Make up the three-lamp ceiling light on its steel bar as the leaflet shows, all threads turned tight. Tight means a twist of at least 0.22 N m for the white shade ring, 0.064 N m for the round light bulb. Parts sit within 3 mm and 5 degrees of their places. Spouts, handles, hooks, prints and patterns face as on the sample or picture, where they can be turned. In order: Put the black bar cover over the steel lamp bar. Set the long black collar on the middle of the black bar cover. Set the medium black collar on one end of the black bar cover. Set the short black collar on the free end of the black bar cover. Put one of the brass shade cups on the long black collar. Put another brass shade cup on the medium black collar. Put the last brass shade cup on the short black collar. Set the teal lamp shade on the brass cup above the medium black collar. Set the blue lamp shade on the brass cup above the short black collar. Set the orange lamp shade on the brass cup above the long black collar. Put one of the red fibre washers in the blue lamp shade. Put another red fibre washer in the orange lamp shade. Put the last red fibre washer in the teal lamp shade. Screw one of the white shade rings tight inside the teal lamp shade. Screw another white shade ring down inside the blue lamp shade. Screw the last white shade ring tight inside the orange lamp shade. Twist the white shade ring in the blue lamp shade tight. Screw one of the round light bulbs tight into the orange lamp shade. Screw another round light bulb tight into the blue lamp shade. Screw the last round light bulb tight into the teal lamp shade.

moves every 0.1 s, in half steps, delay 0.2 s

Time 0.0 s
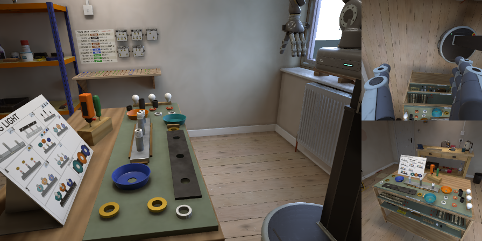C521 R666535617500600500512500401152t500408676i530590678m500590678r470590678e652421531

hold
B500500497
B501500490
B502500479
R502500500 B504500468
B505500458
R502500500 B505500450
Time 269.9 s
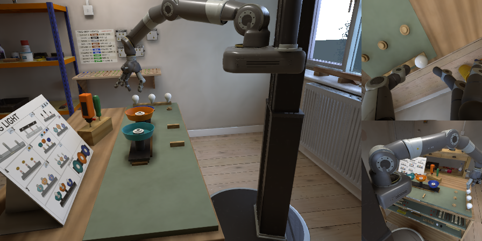C521 R427584624500600500411500546057t500459676i530623659m500539678r470622660e497475566

R500544500
R500550500
R500542500
R500530500
R500520500
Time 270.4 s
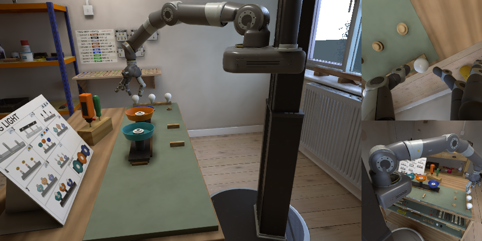C521 R427592624500600500411500546057t500459676i530623659m500539678r470622660e496481567

R500510500
R500504498
hold
hold
hold
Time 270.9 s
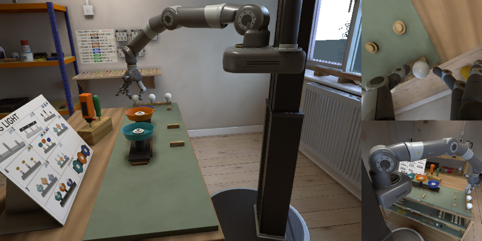C521 R427597624500600500411500546057t500459676i530623659m500539678r470622660e496485568

Rt500508500i500502498m500492500r500503497
Rt500512500m500488500
Rt500512500m500488500
Rt500502500m500497500
Rt500504498i500500499m500491497r500501499
Rt500509497i500496503m500484494r500497502
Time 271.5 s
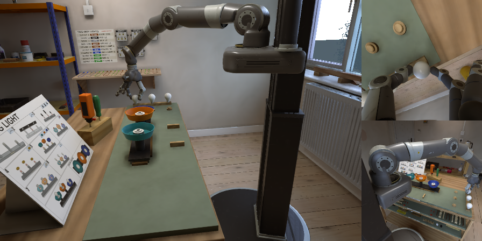C521 R427597624500600500411500546041t500467676i530622660m500531678r470621661e496485568

Rt500512496i500493506m500482494r500494505
Rt500513497i500494505m500482495r500494505
Ri500495503r500495503
Ri500496503r500496503
Ri500498502r500496503
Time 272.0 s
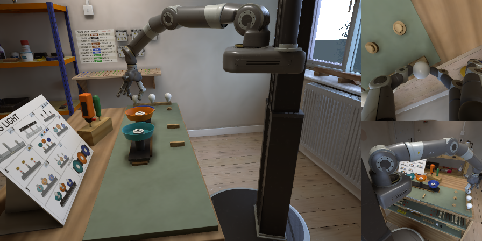C521 R427597624500600500411500546039t500467675i530614666m500529677r470613667e496485568

R500488500r500495503
R500470500r500498501
R500444500i500498501
R502420500i500496502r500497501
R500396500
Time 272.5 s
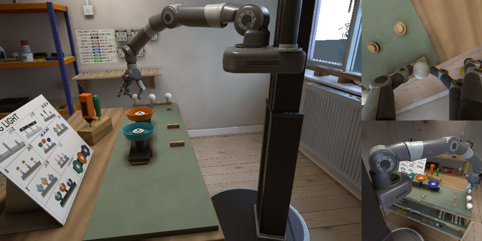C521 R427594624500600500411500546039t500468676i530608670m500529677r470606671e496482567

R500378500i500496502r500495503
R502370500i500495503r500494503
R503370495500496498500
R506382473500478498500
R513404435500450498500r500497501
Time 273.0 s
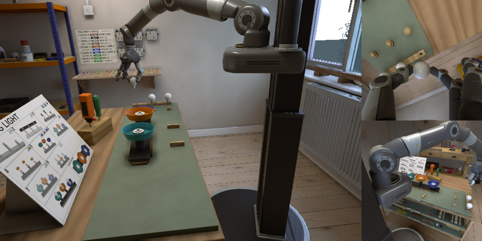C521 R427565624499600500411499546039t500468676i530602673m500529677r470601674e499462564

R522440402500424498500
R527482381500408498500r500497501
R528508375500400498500
R528516373500398498500
R527516371500400498500
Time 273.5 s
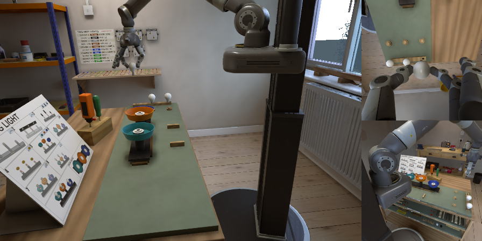C521 R432544605499600501400499493039t500468676i530600675m500529677r470596676e508436553

R527516371498400498500
R528516373498400498500
R528516375500400498500
R529514372500400498500
R528514373500400498500
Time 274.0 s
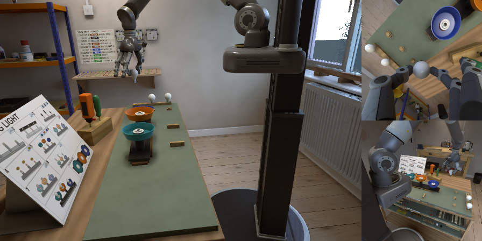C521 R440549569499600500450500413039t500468676i530599675m500529677r470595676e517422544

R528516375500400498500
R528516375498400498500
R528514373498400500500
R528516373498400500500
R528516375498402498500
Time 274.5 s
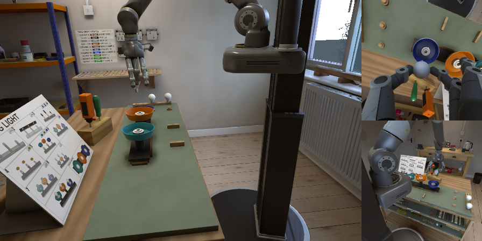C521 R448553533500600501545500411039t500468676i530599675m500529677r470595676e520417538

R526516377500404498500
R522524402500422500500
R515536439498452500500
R506534473498478500500
hold
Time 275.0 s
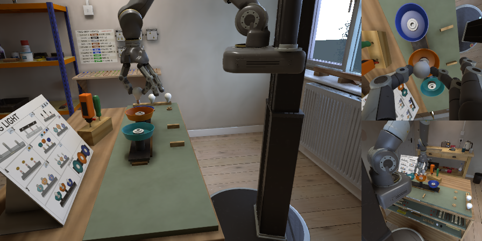C521 R455558500500600501598500480039t500468676i530599675m500529677r470595676e516418531

hold
hold
hold
R498510500
R496520501
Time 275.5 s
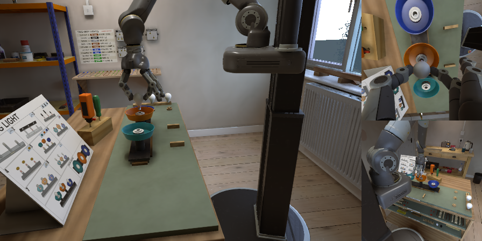C521 R456563497500600500600500490039t500468676i530599675m500529677r470595676e513420531

R498522500
R500518502
R502516500
R502514498
R500510498
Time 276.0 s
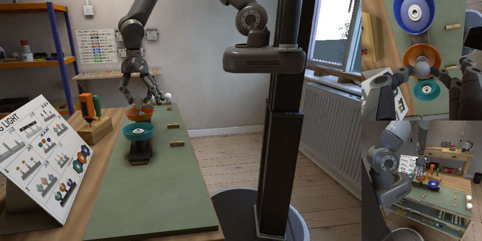C521 R455567497500600500600500490039t500468676i530599675m500529677r470595676e510423531

hold
hold
R498500500500500500500
hold
Rm500480494
